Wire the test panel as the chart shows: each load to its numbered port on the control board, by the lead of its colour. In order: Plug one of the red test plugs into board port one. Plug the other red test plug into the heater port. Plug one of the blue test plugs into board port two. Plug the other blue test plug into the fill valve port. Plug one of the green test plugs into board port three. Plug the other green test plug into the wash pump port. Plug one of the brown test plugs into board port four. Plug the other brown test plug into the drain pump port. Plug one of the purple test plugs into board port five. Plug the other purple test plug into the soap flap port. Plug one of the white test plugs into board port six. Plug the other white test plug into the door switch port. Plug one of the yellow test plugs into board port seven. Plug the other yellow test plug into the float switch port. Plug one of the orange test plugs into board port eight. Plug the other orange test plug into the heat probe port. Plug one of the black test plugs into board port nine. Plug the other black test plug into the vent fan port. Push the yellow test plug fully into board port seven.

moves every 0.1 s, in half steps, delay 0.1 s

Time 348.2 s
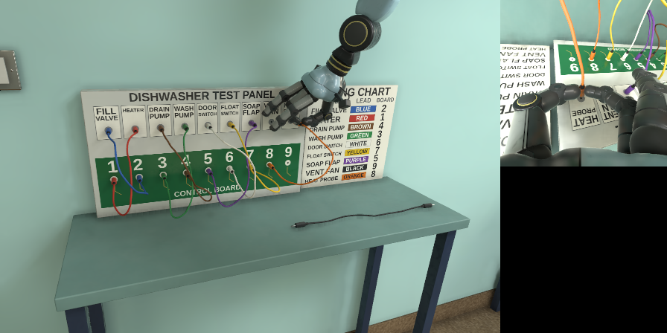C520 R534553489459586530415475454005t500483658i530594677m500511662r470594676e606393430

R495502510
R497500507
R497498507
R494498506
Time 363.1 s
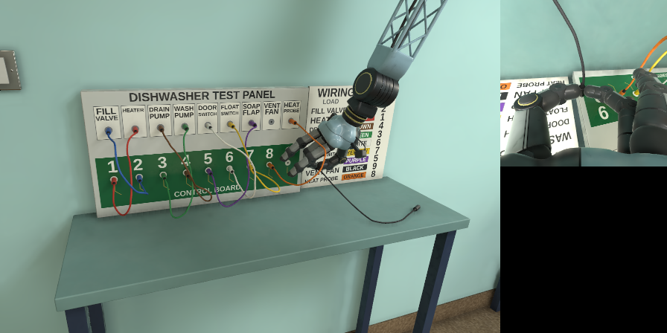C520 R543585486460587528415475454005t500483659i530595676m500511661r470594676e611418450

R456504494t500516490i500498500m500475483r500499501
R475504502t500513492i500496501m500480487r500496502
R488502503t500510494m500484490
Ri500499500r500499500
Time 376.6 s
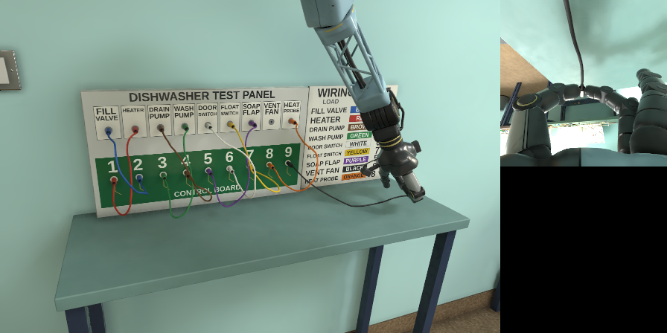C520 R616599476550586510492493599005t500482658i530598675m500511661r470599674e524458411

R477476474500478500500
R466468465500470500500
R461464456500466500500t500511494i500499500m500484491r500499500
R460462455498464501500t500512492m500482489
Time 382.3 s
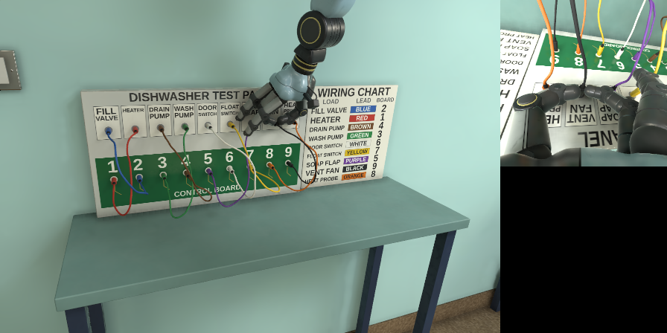C520 R517553486470587538413491452006t500483657i530594676m500512663r470595677e573392413

R508512479t500503499i500529482m500492495r500529481
R506514480t500508496i500524486m500484490r500524486
R503512489t500513494i500510494m500478486r500511494e500504504
R502508496500498500500t500512494i500492505m500482488r500493505e504504507
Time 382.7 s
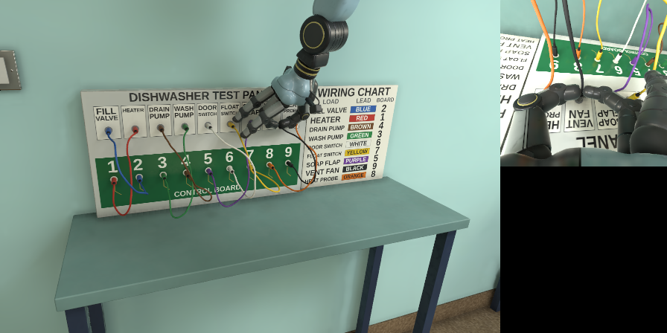C520 R518555483470587540413491452000t500485657i530617663m500506659r470618663e571392412

R502504499t500513493i500492505m500481487r500494505e502502503
R500500500t500511495i500492505m500484490r500496502e501500502
R499498503t500508496i500494504m500486492r500498501e502500503
R499498506t500506497i500497502m500490494e502500503
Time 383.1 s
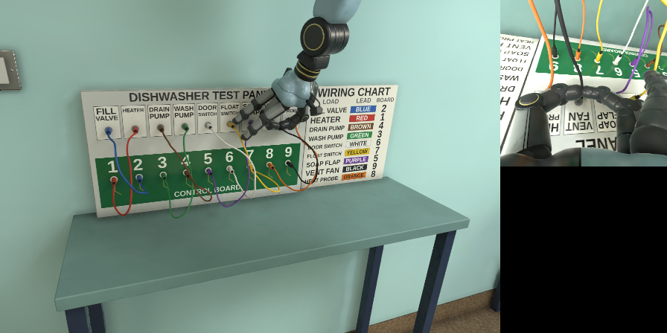C520 R518556483469587539413491451000t500486657i530607670m500506659r470610669e571392413

R497496511t500504498i500502499m500493496r500498501e503502505
R495496515t500502499i500506497m500496498r500501499e504502507
R494496520i500508495r500504497e505504508
R493496523i500507495m500495498r500507496
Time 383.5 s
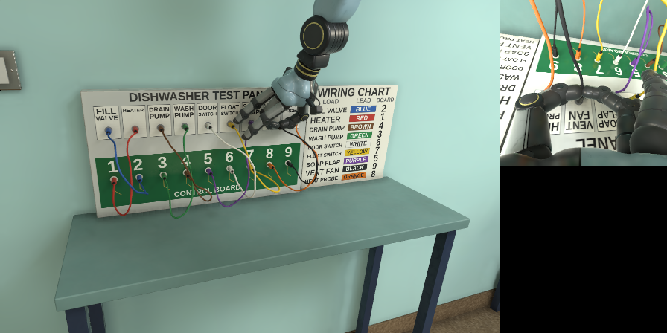C520 R518555484469587539413491451000t500486657i530609669m500507659r470609669e572393413

R495496522
Rt500504499m500493497r500502498
Rm500492497r500504497
hold
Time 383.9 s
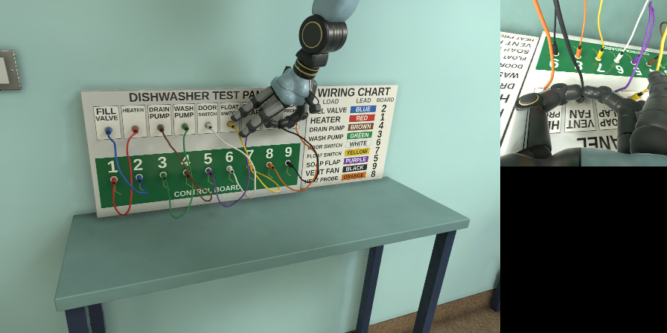C520 R518555485470587539413491451000t500486657i530614665m500508659r470614666e572393414

Rt500505498i500499501m500490496r500505496
R495498515
R496500509t500506497i500498502m500489495r500499500
R497502502
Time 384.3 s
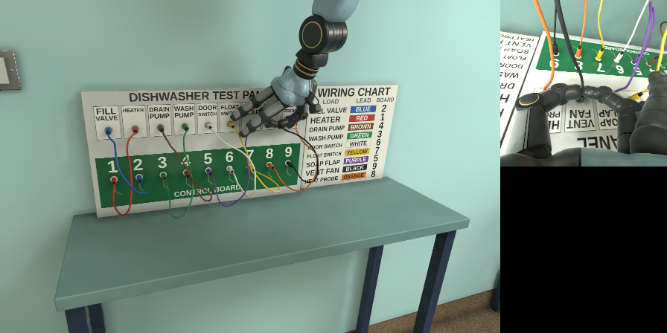C520 R518555485469587539413491451000t500486657i530614665m500508659r470618663e572393414

R498504501t500507497i500497502m500487494r500496503
R500502500m500488494r500495503
R502500499t500502498i500502498m500495496r500499501
R502500499t500495500i500510493m500507499r500507495
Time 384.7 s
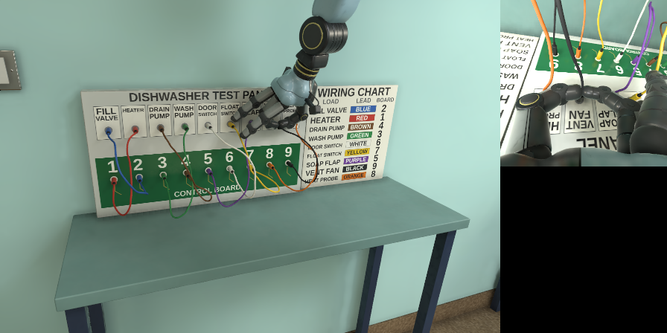C520 R518555484469587539413491451000t500486657i530611668m500507660r470613666e571393413

Rt500490502i500513490m500514501r500511491
Rt500490502m500514501r500508493
Rt500493500
Ri500504496m500503500r500503497
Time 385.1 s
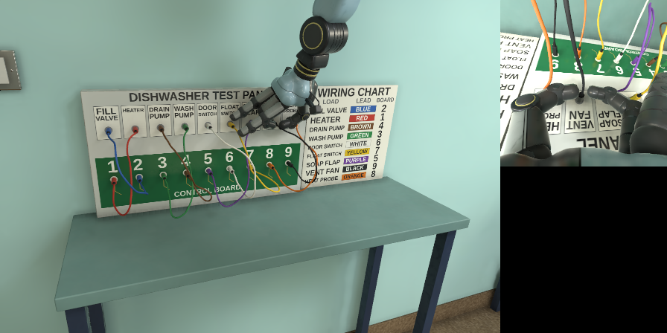C520 R518555484469587539413491451019t500478659i530621660m500520660r470620661e572393413

hold
Rr500503497
R502498499r500503497
R504494495i500503497r500503497
R508486490t500499501r500503497
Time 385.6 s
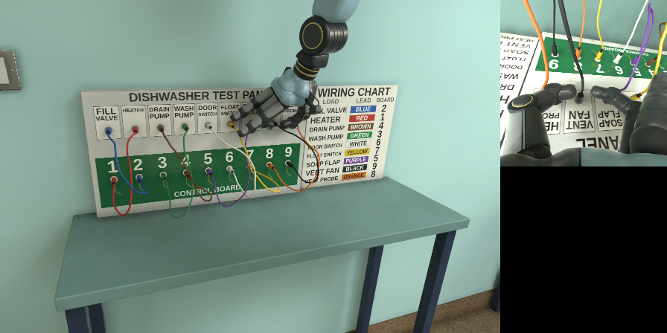C520 R518555484469587539413491451023t500476657i530621660m500522660r470618663e572392413

R513476483r500503497
R517464478
R518448472t500501500i500503497r500505496
R518440465501502502500
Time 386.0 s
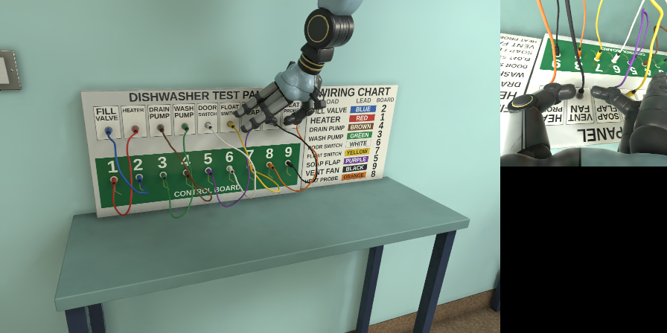C520 R521549480469587539413491451023t500475658i530620661m500522660r470616665e576386407

R516440457503502501500r500506495
R514448451506502501500i500503497r500505496
R511460450507502500500r500504496
R509472454507502500500i500503497
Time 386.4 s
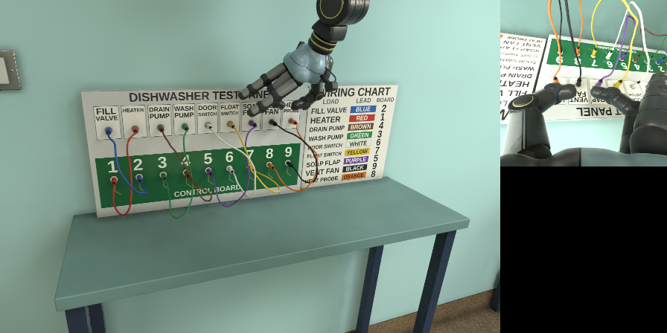C520 R524537471468585542413491452023t500476658i530619662m500522660r470622659e578376394

R505484466506500501500i500506494r500502498
R504492481
R503498493502500499500
hold
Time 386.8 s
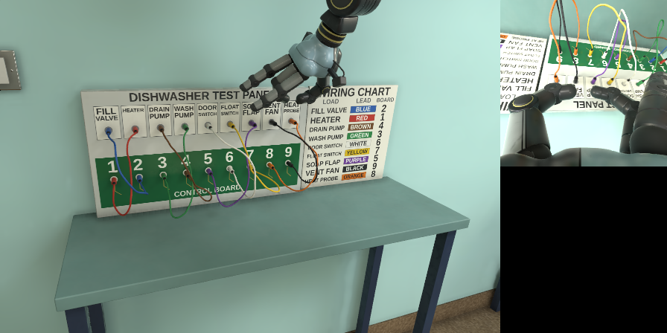C520 R526534465468583545413492452023t500476658i530619662m500522660r470624657e577374387

R499500498
hold
Rt500499502i500505496m500501502r500499501
Rt500488511i500500499m500511510r500493506
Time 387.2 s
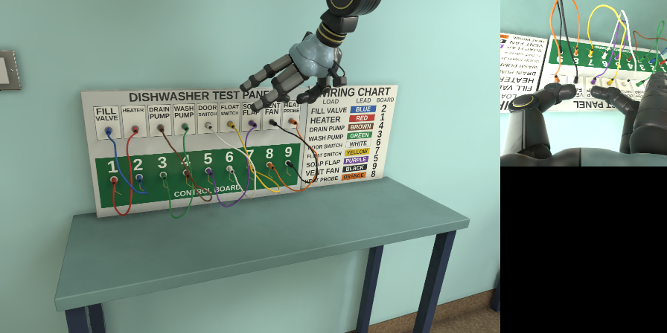C520 R526534465468583546412493452023t500476658i530619662m500522660r470625657e577374387

Rt500464521i500486509m500537520r500481514
Rt500445518i500475515m500557516r500474517
Rt500445507i500479512m500552506r500474515
Rt500467499i500490504m500531498
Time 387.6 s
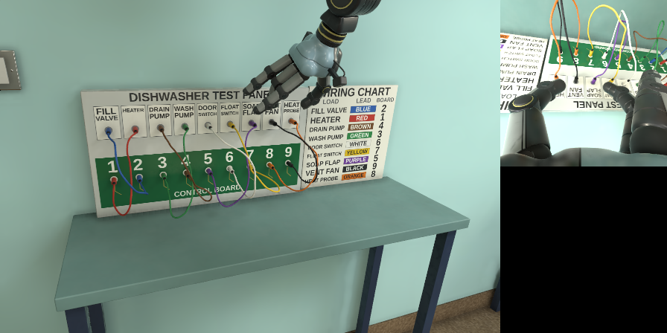C520 R526534465468583546412493452112t500434680i530597677m500569681r470603672e577374387

Rt500482496i500499499m500514497
Rt500493497i500503497
Rt500496498i500503497
R502500499t500501499i500500497m500497500r500496500
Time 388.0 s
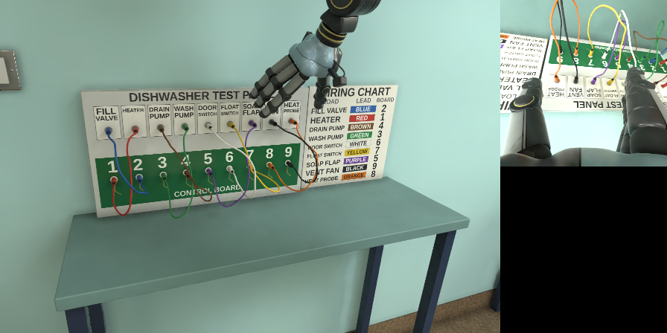C520 R526534465468583546413493452152t500409677i530588681m500590678r470591678e577374387

R501502494501502502500t500505499i500496498m500493500r500493500
R500504488504502502500t500508500i500492499m500491500r500491500
R501508478506500501500t500510499i500491499m500491499r500491499
R502512470508500502500t500510499i500490499m500490499r500490499
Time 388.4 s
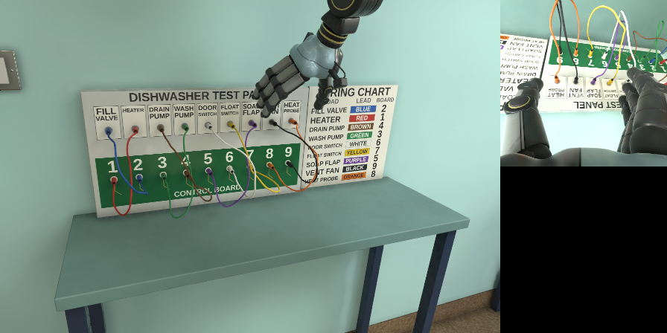C520 R526534463468582547412493453143t500415676i530582679m500581678r470582679e575374385

R502516461509502504500t500508500i500490500m500490500r500490500
R501520457511502503500t500507500i500490500m500490500r500490500
R501522452513502501500t500506500i500490500m500490500r500490500e457514473
R502522451514502503500t500507500i500489500m500489500r500489500e455518474
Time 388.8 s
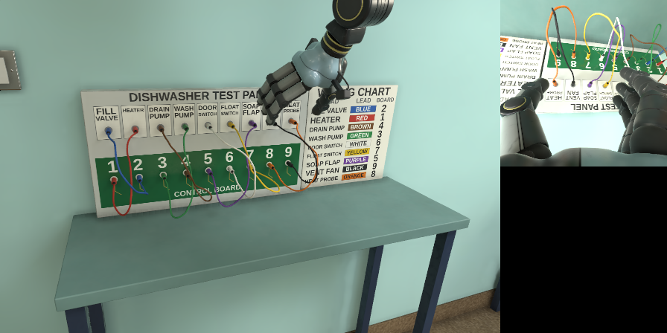C520 R526538455467578553412494453120t500425676i530569678m500569678r470569678e567376380

R503524456514504503500t500507500i500489500m500489500r500489500
R500530462512502504500t500508500i500489500m500489500r500489500
R494536468512502504500t500509500i500489500m500489500r500489500
R496542474514502503500t500510499i500489500m500489500r500489500
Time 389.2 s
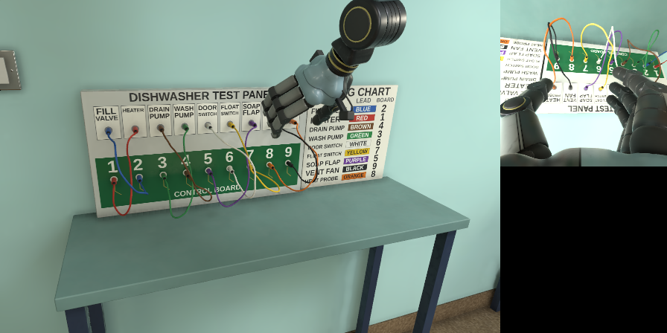C520 R526543446466572560411496454099t500433676i530555678m500555678r470556678e556383376

R493546478514504503500t500510499i500489500m500488500r500488500
R492550479514502503500t500510500i500488500m500488500r500488500
R493550481514502503500t500510500i500488500m500488500r500488500
R493548485514502503500t500510500i500488500m500489500r500489500
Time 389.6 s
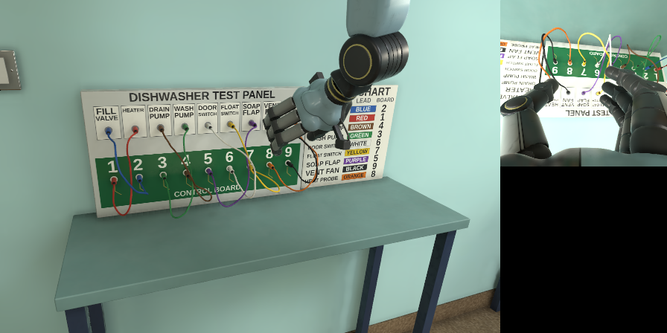C520 R525553442465565567411498455073t500444676i530541678m500541678r470541678e540396375

R493546488512502504500t500511500i500489500m500489500r500489500
R491544494512502504500t500512500i500489500m500488500r500488500
R491542501509502504500t500512500i500489500m500488500r500488500
R490536504508500502500t500512500i500488500m500489500r500488500
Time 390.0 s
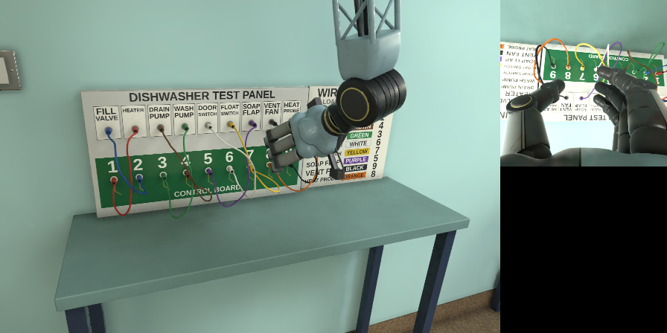C520 R523561440465559573410499457051t500455676i530529678m500529678r470529678e530407374

R495528508507500503500t500512500i500495500m500495500r500495500
R495520508507500503500t500512500i500495500m500496500r500496500
R497512507t500512500
R499506503t500506500i500499500m500499500
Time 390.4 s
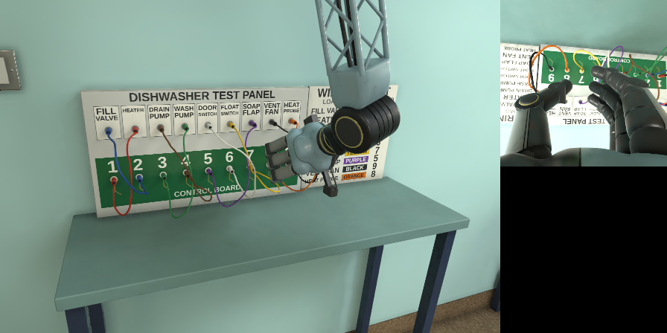C520 R522568442464554576410500457025t500471676i530519678m500519678r470519678e522418374

R501502502t500508497i500495498m500495498r500494498
Rt500502500i500499500m500499500r500499500
Rt500504500
Rt500502501i500502501
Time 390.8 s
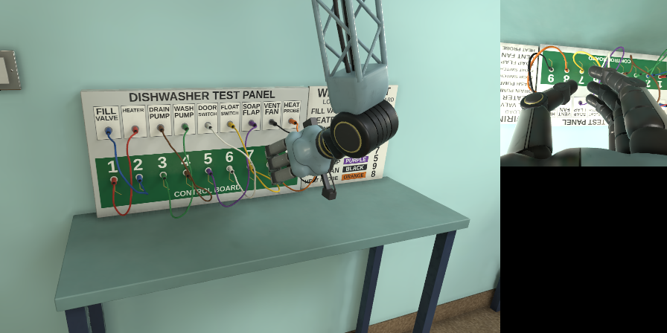C520 R522568442464554576410500457016t500477675i530516678m500516677r470516678e522419374

R499500503t500505498i500497499m500497499r500498499
R498502508501500502500t500501500i500501500m500501500r500501500
R493506516503500501500i500501500e497514514
R490512525504500502500
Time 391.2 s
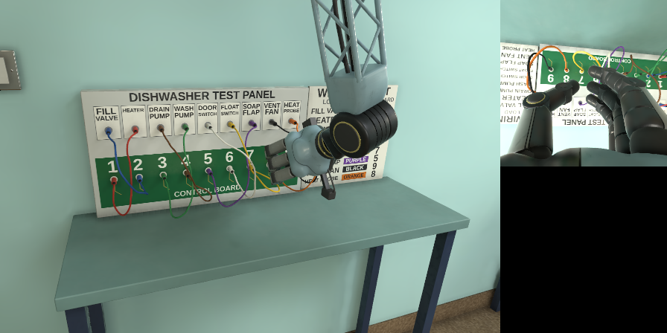C520 R521569443463553576410500457013t500480675i530516678m500516678r470516678e522420376

R484516534507500503500t500500501
R481522541507500503500
R478522544508500505500
R480522548508500505500
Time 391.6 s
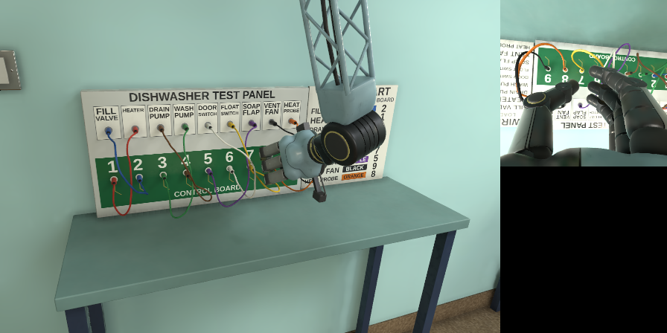C520 R517572451463549579410500457015t500480676i530517678m500518678r470517678e519427380

R481522545507500503500
R481520541506500501500
R481518538506500501500
R483516537
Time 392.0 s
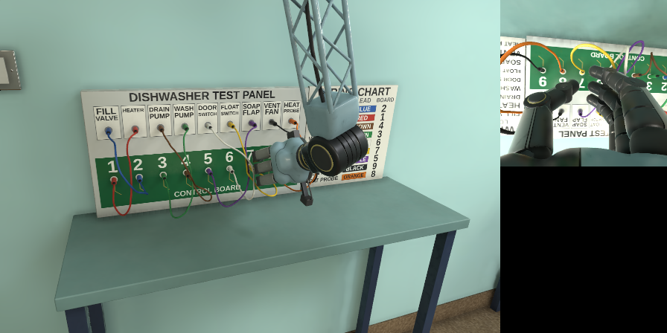C520 R513577460462545581410500457015t500480676i530518678m500518678r470517678e517435383

R484518534
R484516534
R483516532501500502500
R485516528
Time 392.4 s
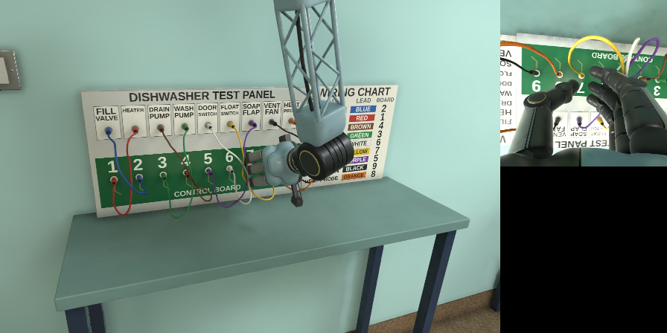C520 R509581468462544581410500457015t500480676i530518678m500518678r470517678e516440386

R488512522
R492506517
R496504509
hold
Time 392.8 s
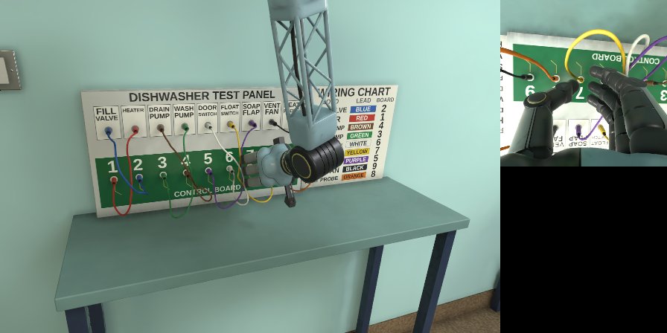C520 R507583472461543582410500457015t500480676i530518678m500518678r470517678e516442388

hold
hold
R500504507e505502511
R497506514
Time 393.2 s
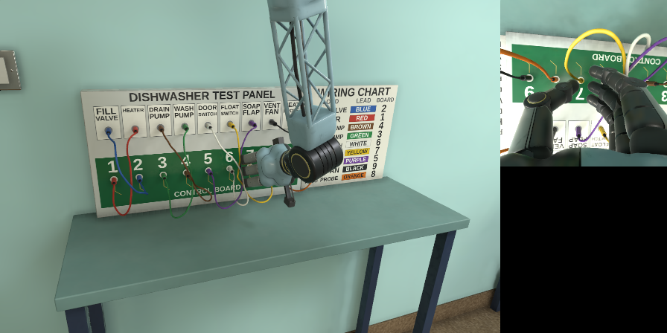C520 R507583473461543582410500457015t500480676i530518678m500518678r470517678e516442389

R496508519
R496508519t500502500i500499500m500499500r500499500
R496508517t500503499
R496506512t500508497i500496499m500496499r500496499
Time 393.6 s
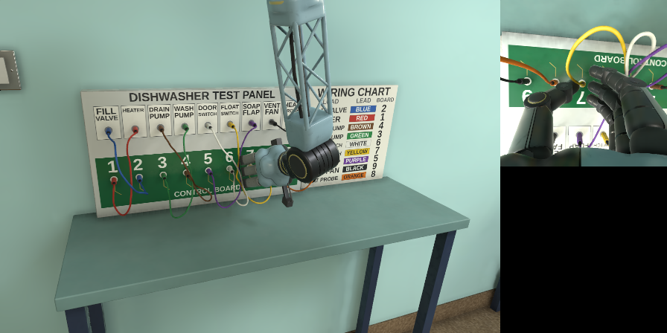C520 R506585476461543582410500457013t500481676i530517678m500517678r470517678e517444391

Rt500501500i500499500m500501500r500499500
R499500503t500499501m500500501
Rt500498502i500500501m500500501r500500501
Rt500503500i500496500m500496500r500496500
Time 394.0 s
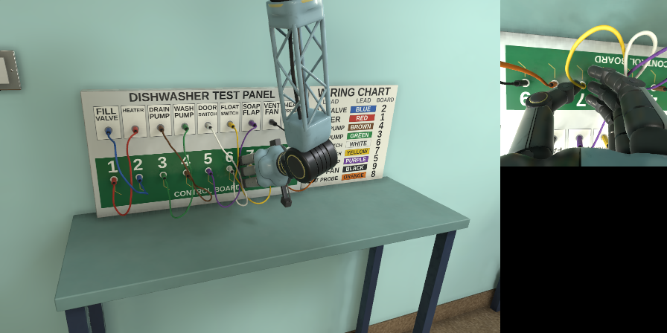C520 R505586477461543582410500457011t500483676i530516678m500517678r470516678e517444392

Rt500505500i500495500m500494500r500495500
Rt500505500i500495500m500494500r500495500
R500500500t500504500i500495500m500495500r500495500
Rt500499500i500495500m500500499r500495500
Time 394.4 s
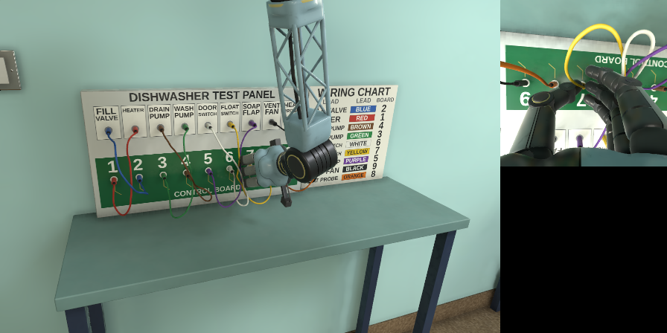C520 R506586477461543582410500457003t500486676i530510678m500512679r470510678e517444392

Ri500495500r500495500
Ri500495500r500495500
Rt500506498i500498499m500496499r500498499
R499500503t500516493i500494496m500491497r500494496
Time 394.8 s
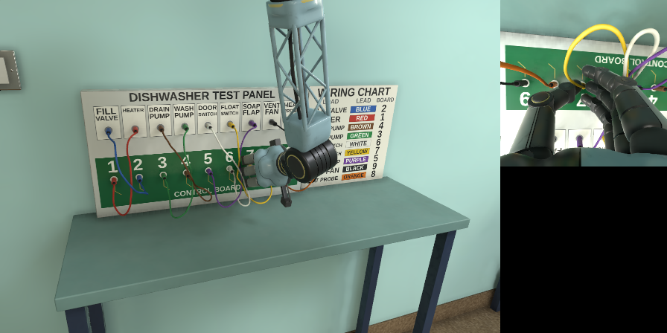C520 R505586477461543582410500457004t500486676i530505678m500513678r470505678e517445392

R499500506t500525487i500490494m500486494r500490494
R498500508t500526487i500490495m500484494r500490495
R495498510t500523487m500483493
R494498513t500521488m500481493
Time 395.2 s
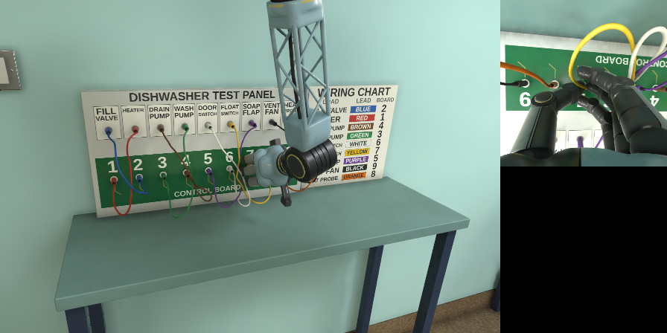C520 R506586478461543581410500457000t500494673i530494672m500516679r470495672e517445392

R492498514
R492500514m500479492r500499500
hold
hold
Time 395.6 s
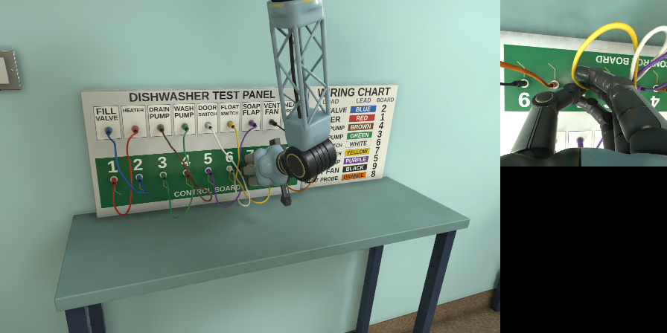C520 R505586479461543581410500457000t500495672i530494672m500517679r470493672e517445393

R494498506t500518490m500481493
R498498501t500514492i500503501r500503501
R501498497t500501499i500512504m500490496r500513504
R500498493t500489503i500521506m500497499r500521506
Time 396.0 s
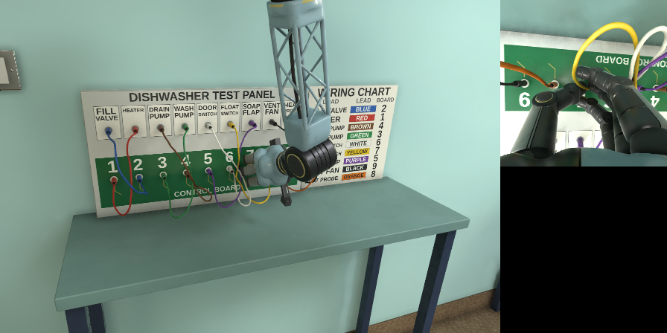C520 R506586478461543581410500457000t500494673i530497673m500517679r470497673e517445392

R503498489t500486504i500520505m500500499r500520505
R503496486t500487503
hold
Rt500497500r500502500
